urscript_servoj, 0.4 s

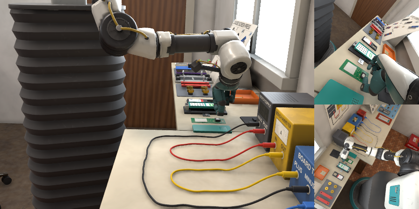R joints 9 24 82 60 -84 -79, 403 -297 804, 0 0 -100, 27 96 0, 13, tips 17 27 106, 17 67 107, 6 43 74, -10 40 66, -22 39 59. Torso joints 457. Base. Camera -32 -1178 1144, 25 92 -31, 97 -25 2
servoj([0.1598, 0.4269, 1.4254, 1.0537, -1.4617, -1.3833])
rq_move(219)
set_thumb([0.017, 0.027, 0.106])
set_index([0.017, 0.067, 0.107])
set_middle([0.006, 0.043, 0.074])
set_ring([-0.010, 0.040, 0.066])
set_little([-0.022, 0.039, 0.059])
set_torso([0.457])
set_base([0.000, 0.000, 0.0000])

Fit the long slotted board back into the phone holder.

servoj([0.1815, 0.4014, 1.3391, 1.0339, -1.4316, -1.4431])
set_base([0.000, 0.000, 0.0006])
